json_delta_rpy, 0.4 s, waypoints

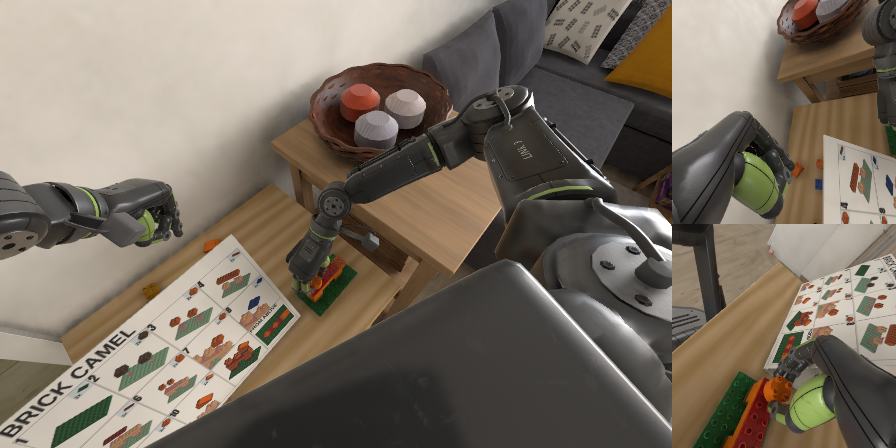R 308 -82 812, -3 -1 -100, -39 92 0, 24, tips 15 26 124, 24 66 125, 7 65 125, -10 43 56, -22 41 51. L 404 112 1041, -1 0 -100, -81 58 0, 0, tips 21 -44 81, 17 -47 124, 6 -44 75, -10 -40 66, -22 -38 60. Base. Head -26 58. Camera 85 -30 1423, 48 -23 -85, -44 -90 0

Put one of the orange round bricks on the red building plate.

{"right": {"position": {"x": -4.0, "y": 1.4, "z": -11.3}, "rotation": {"roll": -0.2, "pitch": 0.4, "yaw": 0.4}, "grip": 0.10, "thumb": {"thumb_x": 2.4, "thumb_y": 23.7, "thumb_z": -7.9}, "index": {"index_x": -2.6, "index_y": -13.7, "index_z": -4.6}, "middle": {"middle_x": -0.7, "middle_y": -9.5, "middle_z": -4.2}, "ring": {"ring_x": -0.2, "ring_y": -0.5, "ring_z": 0.2}, "little": {"little_x": 0.4, "little_y": 0.0, "little_z": 0.3}}, "left": {"position": {"x": 0.3, "y": -0.1, "z": 0.1}, "thumb": {"thumb_x": 0.1, "thumb_y": -0.1, "thumb_z": -0.7}, "index": {"index_x": -0.5, "index_y": -1.0, "index_z": 0.9}, "middle": {"middle_x": 0.0, "middle_y": 0.0, "middle_z": -0.1}, "ring": {"ring_x": 0.0, "ring_y": 0.0, "ring_z": -0.1}, "little": {"little_x": 0.0, "little_y": 0.0, "little_z": -0.1}}, "base": {"forward": 0.1, "left": -0.1, "turn_left": 0.0}}
